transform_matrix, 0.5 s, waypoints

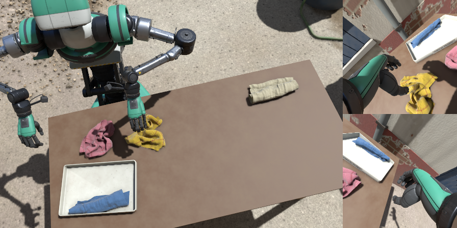R 502 -228 994, 14 0 -99, 99 1 14, 40, tips 15 19 124, 21 74 125, 4 74 125, -13 74 122, -28 77 109. L 481 213 984, 13 -1 -99, -99 0 -13, 69, tips 15 -5 124, 21 -89 125, 4 -89 125, -13 -90 122, -27 -88 110. Base. Camera 1014 395 2154, -42 -1 -91, 12 99 -7
right matrix: -0.008 0.990 0.143 0.502 1.000 0.009 -0.003 -0.228 -0.005 0.143 -0.990 0.994; gripper: 0.040; thumb: 0.015 0.019 0.124; index: 0.021 0.074 0.125; middle: 0.004 0.074 0.125; ring: -0.013 0.074 0.122; little: -0.028 0.077 0.109
left matrix: 0.000 -0.991 0.135 0.481 -1.000 -0.001 -0.006 0.213 0.006 -0.135 -0.991 0.984; gripper: 0.069; thumb: 0.015 -0.005 0.124; index: 0.021 -0.089 0.125; middle: 0.004 -0.089 0.125; ring: -0.013 -0.090 0.122; little: -0.027 -0.088 0.110
base: 0.000 0.000 0.000

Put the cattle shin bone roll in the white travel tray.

right matrix: -0.008 0.990 0.143 0.502 1.000 0.009 -0.004 -0.228 -0.005 0.143 -0.990 0.994; middle: 0.004 0.075 0.125; ring: -0.013 0.075 0.121
left gripper: 0.070; thumb: 0.015 -0.004 0.124; little: -0.028 -0.091 0.108
base: -0.002 0.029 0.007
